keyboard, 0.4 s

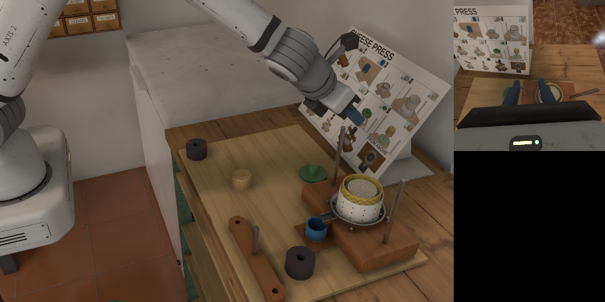R 242 428 721, 62 71 34, 47 1 -88, 38. Camera 694, -1 58 81, 100 1 0

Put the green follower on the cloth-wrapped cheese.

> a23 f29 w79 i2 q3 l2
